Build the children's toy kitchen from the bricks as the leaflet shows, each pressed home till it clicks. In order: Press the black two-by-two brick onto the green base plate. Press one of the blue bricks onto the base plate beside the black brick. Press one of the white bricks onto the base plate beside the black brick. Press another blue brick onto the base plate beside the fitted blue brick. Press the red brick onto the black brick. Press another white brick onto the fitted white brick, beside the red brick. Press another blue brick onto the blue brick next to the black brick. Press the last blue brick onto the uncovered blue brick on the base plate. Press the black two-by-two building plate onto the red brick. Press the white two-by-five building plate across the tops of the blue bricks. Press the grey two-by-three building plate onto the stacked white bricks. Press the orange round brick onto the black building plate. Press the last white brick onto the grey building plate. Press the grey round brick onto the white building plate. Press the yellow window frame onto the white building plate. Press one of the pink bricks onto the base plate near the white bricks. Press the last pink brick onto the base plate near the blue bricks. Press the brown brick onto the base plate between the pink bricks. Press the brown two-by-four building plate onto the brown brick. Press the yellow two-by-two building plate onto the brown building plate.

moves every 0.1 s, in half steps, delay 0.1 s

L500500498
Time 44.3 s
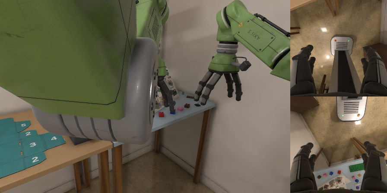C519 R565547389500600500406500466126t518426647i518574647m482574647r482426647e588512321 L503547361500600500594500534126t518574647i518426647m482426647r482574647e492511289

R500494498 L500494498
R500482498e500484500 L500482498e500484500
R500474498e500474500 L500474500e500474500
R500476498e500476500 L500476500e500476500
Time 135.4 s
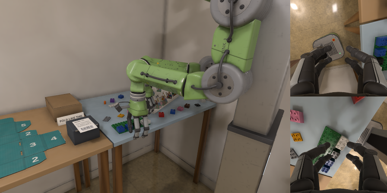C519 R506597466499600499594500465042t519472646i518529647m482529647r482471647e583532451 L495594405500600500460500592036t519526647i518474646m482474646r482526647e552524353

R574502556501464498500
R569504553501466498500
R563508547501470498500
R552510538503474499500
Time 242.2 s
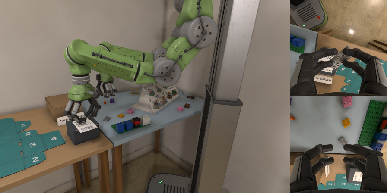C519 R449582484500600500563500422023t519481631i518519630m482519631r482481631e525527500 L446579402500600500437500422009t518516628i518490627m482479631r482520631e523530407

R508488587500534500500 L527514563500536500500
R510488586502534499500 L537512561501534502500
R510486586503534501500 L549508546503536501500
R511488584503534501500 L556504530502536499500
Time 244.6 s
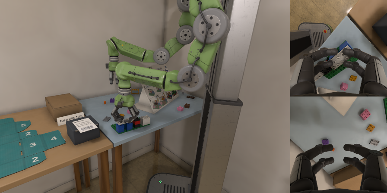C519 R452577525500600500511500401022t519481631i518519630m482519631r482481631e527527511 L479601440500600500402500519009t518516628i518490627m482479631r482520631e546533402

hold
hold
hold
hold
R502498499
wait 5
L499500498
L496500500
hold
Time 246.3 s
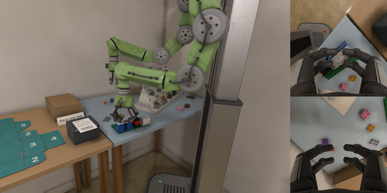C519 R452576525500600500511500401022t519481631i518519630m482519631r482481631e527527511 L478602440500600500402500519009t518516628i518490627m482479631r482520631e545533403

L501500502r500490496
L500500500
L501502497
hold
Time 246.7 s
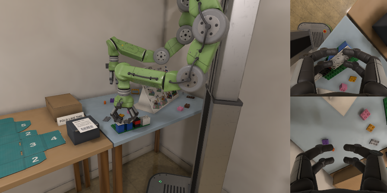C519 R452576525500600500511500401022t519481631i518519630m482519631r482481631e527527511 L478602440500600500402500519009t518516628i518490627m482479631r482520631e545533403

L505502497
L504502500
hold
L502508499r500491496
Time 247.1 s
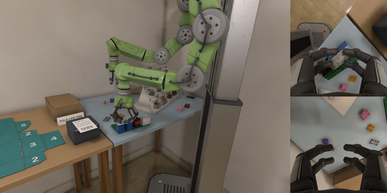C519 R452576525500600500511500401022t519481631i518519630m482519631r482481631e527527511 L478602440500600500402500519009t518516628i518490627m482479631r482520631e545533403

L502514499i500499500
L502518499
L503522498r500491497
L503526498i500501500
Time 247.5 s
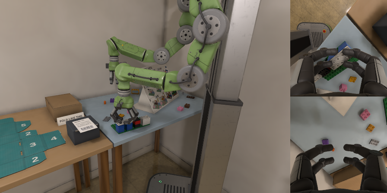C519 R453576525500600500511500401022t519481631i518519630m482519631r482481631e527527511 L478603440499600501402499519009t518515627i518490627m482477630r482519629e545533403

R500500500 L503528498i500501500
hold
L505526497
hold
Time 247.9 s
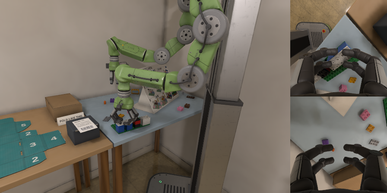C519 R453576525500600500511500401022t519481631i518519630m482519631r482481631e527527511 L478604441499600501402499519008t518514625i518491627m482476628r482519628e545534403

hold
L503512498t500503504i500499501m500511499r500493499
L502502499t500505504i500493502m500507500r500498500
L500500500t500508504i500488503m500501501r500503501
Lt500509504i500487503m500499501r500505501
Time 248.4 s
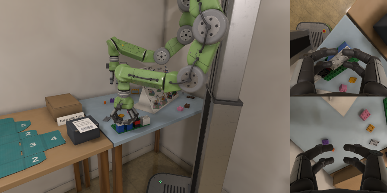C519 R453577525500600500511500401022t519481631i518519630m482519631r482481631e527527511 L478604441500600501402500519012t518516627i518487628m482478630r482520630e545534403

Lt500509504m500498501r500505501
Lt500509504m500497501r500504501
Lt500508504r500501500
Lt500508505
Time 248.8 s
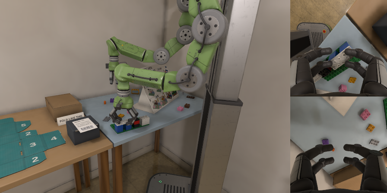C519 R453576525500600500511500401022t519481631i518519630m482519631r482481631e527527511 L477603441500600500402500519029t518522628i518477630m482476630r482525631e545533403

hold
Lm500501500r500499500
Lt500506505
Rt500498502i500502502m500502502r500498502
Rt500488510i500512510m500512510r500488510 Lt500506505
Rt500471516i500531517m500531517r500469517 Lt500506505
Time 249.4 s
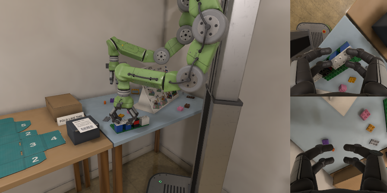C519 R453576525500600500511500401025t519480632i518520632m482521632r482480632e527527511 L477603441499600500402499519031t518524630i518476631m482476630r482525631e545533403

Rt500457514i500546514m500546514r500454514
Rt500461506i500542506m500542506r500458506
Rt499474500i500527499m500526499 Lr500499500
Rt499487498r500489498 Lt500507505
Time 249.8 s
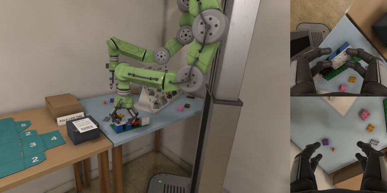C519 R453576525500600500511500401117t519434648i518567648m482568648r482432648e527527511 L477603441499600500402499519031t518524630i518476631m482476630r482524631e545533403

hold
Rt500498499 Lr500498500
Rt500509500i500495500m500496500r500504500 L502504499t500498502i500504500m500504500r500499500
Rt500513500i500489500m500490500r500510500 L502496499t500497501
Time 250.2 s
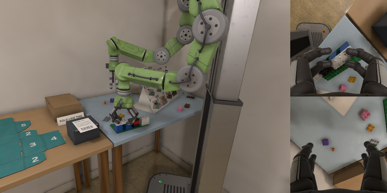C519 R453576525500600500511500401126t518426647i518574647m482573647r482426647e527527511 L477603441499600500402499519031t518524630i518476631m482477630r482525631e545533403

Rt500512500i500488500m500489500r500511500 L499484503t500499500i500501500m500501500
Rt500508499i500489499m500490499r500510499 L493464511t500495496i500508496m500508496r500489495
Rt500505499i500489499m500490499r500510499 L477460529t500489494i500517491m500517491r500480490
Rt500504500i500488500m500489500r500510500 L456476553t500500501i500500501m500500501r500499501
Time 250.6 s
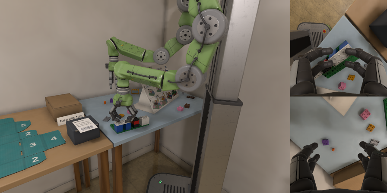C519 R452576525500600500511500401102t518441647i518559647m482560647r482440647e527527511 L476598443500600500402500519021t518520629i518482629m482482629r482519629e542533405

Rt500505500i500487500m500488500r500511500 L441498570t500501502i500499502m500499502r500500502
Rt500506500i500487500m500488500r500512500 L435514579t500505503i500491505m500491505r500509505
Rt500508500i500488500m500488500r500511500 L435522576
Rt500508500i500488500m500488500r500512500 L441524570502502499500
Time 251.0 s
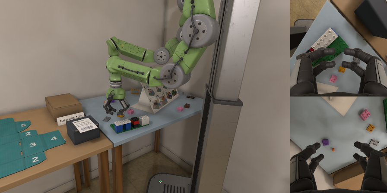C519 R452576525500600500511500401084t518446646i518546646m482548647r482451647e527527511 L465598455500600500402501519018t518519630i518484629m482484629r482516629e529533413

Rt500508500i500488500m500488500r500512500 L450522561
Rt500508500i500488500m500488500r500512500 L459518549
Rt500509500i500488500m500488500r500512500 L470512536
Rt500511500i500489500m500488500r500512500 L482508524
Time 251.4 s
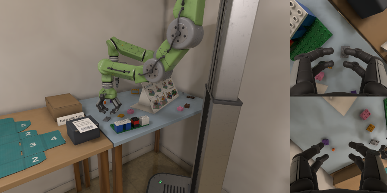C519 R452577526500600500511500401057t518458646i518531646m482532647r482467647e527527511 L452603470502600500402502520023t518520630i518481630m482481630r482519630e512530425

Rt500512500i500495500m500495500r500511500 L489506513
Rt500512500i500495500m500495500r500506500 L496502505
Rt500512500m500496500r500504500 L500500500
Rt500502500i500494499m500493499r500506499
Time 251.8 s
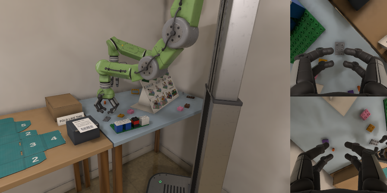C519 R452576526500600500511500401034t518472647i518522646m482524647r482478647e527527511 L450604473501600500402501520023t518520630i518481630m482481630r482520630e510530427

Rt500510497i500482494m500481494r500518494 L502500499
Rt500503500i500501500m500499500r500500499
Rt500507498i500495498m500494498r500505498
Rt500499502i500509503m500509503r500491503
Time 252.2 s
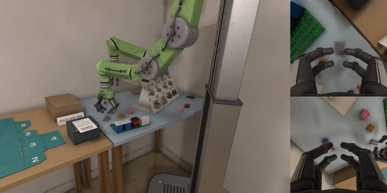C519 R452576526500600500511500401018t518480645i518514644m482513645r482487644e527527511 L450605473501600500402501520023t518520630i518481630m482481630r482520630e510530427

Rt500499501i500506502r500494502
L501498497
hold
hold
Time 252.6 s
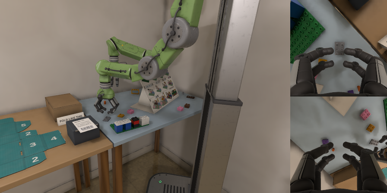C519 R452576526500600500511500401025t518479646i518520646m482520647r482480646e527527511 L450604473501600500402501520023t518520630i518481630m482481630r482520630e510530427

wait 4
L502504499
L501510497
L501520497
L499530498
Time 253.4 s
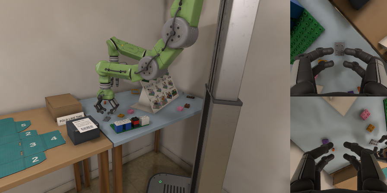C519 R452576526500600500511500401025t518479647i518521647m482520647r482480646e527527511 L449606473501600500402501520023t518520630i518481630m482481630r482520630e510530427

L500534500499500503500
L500530500
L502522499
L502512499
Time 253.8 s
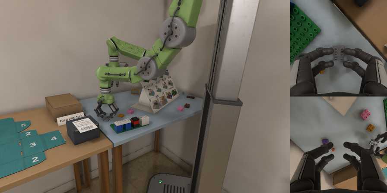C519 R452577526500600500511500401025t518479647i518521647m482520647r482480646e527527511 L449613473500600500402500520023t518520630i518481630m482481630r482520630e509530428

L502506499
hold
hold
Lt500496500i500503500m500502500r500498500
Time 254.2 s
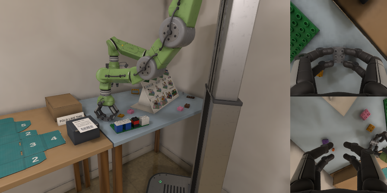C519 R452576525500600500511500401025t518479647i518521647m482520647r482480646e527527511 L449615473500600500402500520023t518520630i518481630m482481630r482520630e509530428

Lt500493500i500505500m500505500r500495500
hold
Lt500501500i500501500m500500501r500499500
Lt500499498i500504497m500504498r500498498
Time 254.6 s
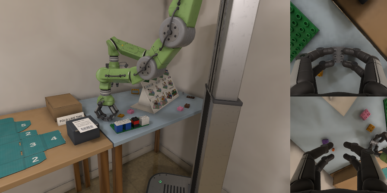C519 R452576525500600500511500401025t518479647i518521647m482520647r482480646e527527511 L449614473500600500402500520019t518517632i518482632m482482631r482517631e509530428

Lt500496497i500508496m500507496r500494497
Lt500494496i500509495m500509495r500491495
Lt500494497r500491496
hold
L501494497
L501488497
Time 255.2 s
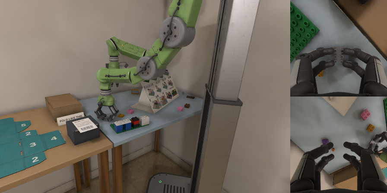C519 R452577526500600500511500401025t518479647i518521647m482520647r482480646e527527511 L449614473500600500402500520019t518518631i518482631m482483631r482518630e509530428

L502478499
L502470499
L502466499
L502468499
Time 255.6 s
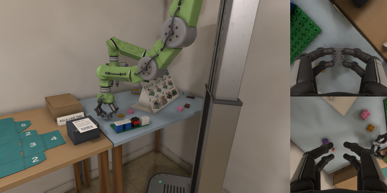C519 R452576526500600500511500401025t518479647i518521647m482520647r482480646e527527511 L449609473500600500402500520019t518518631i518482631m482483631r482518630e510530427

L502476499
L502486499
L500492500
hold
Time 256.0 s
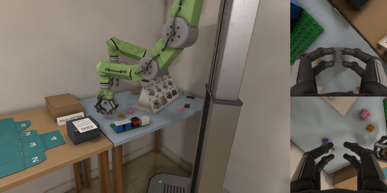C519 R452576526500600500511500401025t518479647i518521647m482520647r482480646e527527511 L449605473500600500402500520019t518518631i518482631m482483631r482518630e510530427

hold
hold
L508496498500502500500
L518494495500506500500
L532492491500512500500
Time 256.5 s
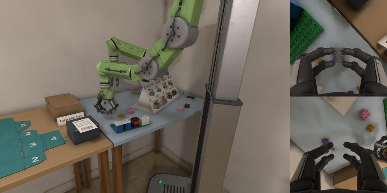C519 R452577526500600500511500401025t518479647i518521647m482520647r482480646e527527511 L449605473500600500402500520019t518518631i518482631m482483631r482518630e511530427

L546490488500518500500
L563484485500526500500
L576480484500530500500
L584480482501534497500
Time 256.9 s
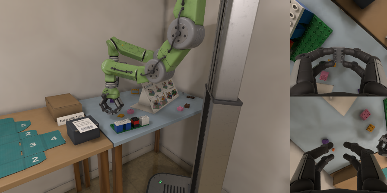C519 R452577526500600500511500401025t518479647i518521647m482520647r482480646e527527511 L459603471500600500406500533019t518518631i518482631m482483631r482518630e519532422

L588480480501536497500
L589478479499536498500
L589478479499536498500
L588480480499536498500
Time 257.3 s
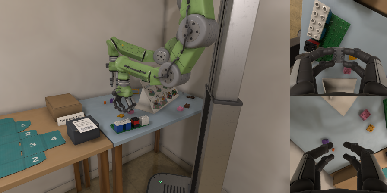C519 R452576525500600500511500401025t518479647i518521647m482520647r482480646e527527511 L477598467500600500418500557019t518518631i518482631m482483631r482518630e532533412

L586484481499534498500
L582494483499532498500
L573506483501530497500
L553524488501522497500
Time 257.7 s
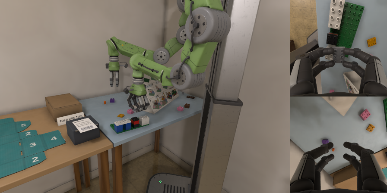C519 R452576525500600500511500401025t518479647i518521647m482520647r482480646e527527511 L496595463500600499435501576019t518518631i518482631m482483631r482518630e541532401

L533536493499512498500
L517532497500506500500
L508524498
L504512500
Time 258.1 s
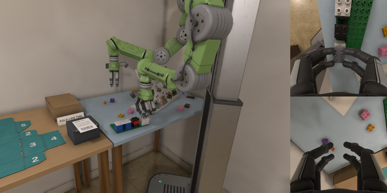C519 R452576525500600500511500401025t518479647i518521647m482520647r482480646e527527511 L504601461501600499444501583019t518518631i518482631m482483631r482518630e543532396

L502504499
hold
hold
hold
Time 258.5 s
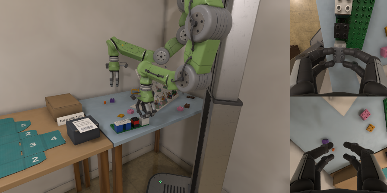C519 R453576525500600500511500401025t518479647i518521647m482520647r482480646e527527511 L504602461501600499444501583019t519517631i518482631m482483631r482518630e543532396

hold
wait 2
L497502499500506500500
L492502498500510500500
L493500500
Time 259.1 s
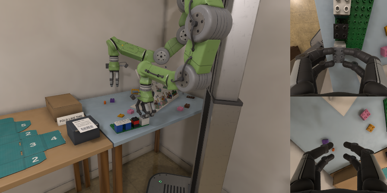C519 R452576525500600500511500401025t518479647i518521647m482520647r482480646e527527511 L503602461501600499447501585019t518517631i518482631m482483631r482518630e543532396

hold
hold
L502500499
L502502499
L500502500
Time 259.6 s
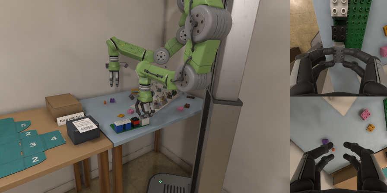C519 R452577525500600500511500401025t518479647i518521647m482520647r482480646e527527511 L502602461501600499448501585019t519517631i518482631m482483631r482518630e543532397

hold
L501502497
hold
L503502498
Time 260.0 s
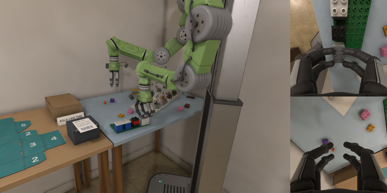C519 R452576525500600500511500401025t518479647i518521647m482520647r482480646e527527511 L502603461501600499448501585019t519517631i518482631m482483631r482518630e543532397

hold
L504504500
L504508500
L503512498
L503518498
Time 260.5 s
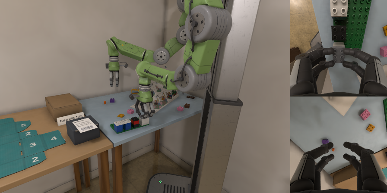C519 R452576525500600500511500401025t518479647i518521647m482520647r482480646e527527511 L502603461500600500448500585019t519517630i518482630m482482630r482518630e543532397

L503522498
L502522496t500495498i500509497r500491496
L502524496
hold
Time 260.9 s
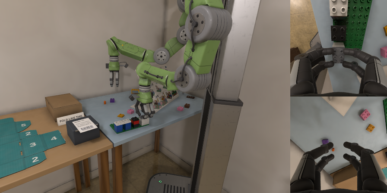C519 R453576525500600500511500401025t518479647i518521647m482520647r482480646e527527511 L502604461500600500448500585020t519517629i518481630m482482629r482517629e543533397

hold
hold
L503512498t500498499i500505499m500505499r500496499
L502502499t500500501i500501500m500501500r500499500
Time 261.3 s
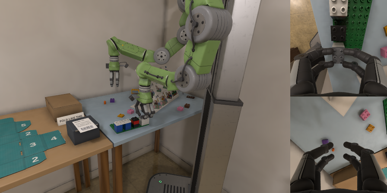C519 R453576525500600500511500401025t518479647i518521647m482520647r482480646e527527511 L502604461500600500448500585020t519517629i518481630m482482629r482518629e543533397

L502500499t500501500i500499500m500499500r500499500
Lt500500499i500499500m500499500r500499500
Lt500500499i500501500m500500499r500500499
Li500501500m500501500r500501500
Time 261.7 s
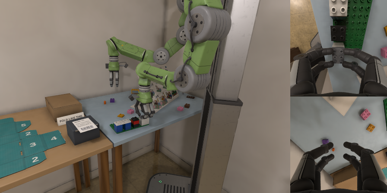C519 R452577526500600500511500401025t518479647i518521647m482520647r482480646e527527511 L502604461501600499448501585021t519517629i518481629m482481629r482517629e543533397

Lr500501500
Lt500500501r500500501
Lr500499500
Lm500501500
R500502500 L502498499
R494506501501504502500 L502492499
